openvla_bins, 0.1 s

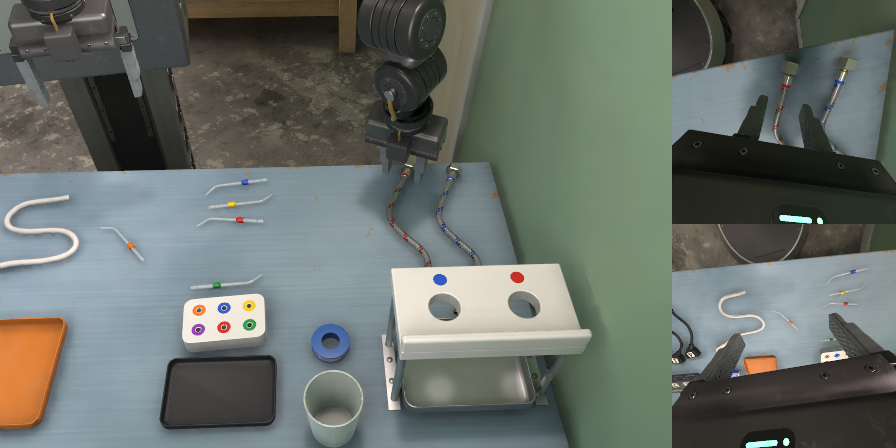R -328 -178 805, 0 63 77, 98 -14 12, 110. L 107 -87 961, 5 52 86, 93 29 -23, 42. Camera 741, 0 -63 -77

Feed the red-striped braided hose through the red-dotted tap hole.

128 128 128 128 128 128 255 128 132 135 128 128 128 98
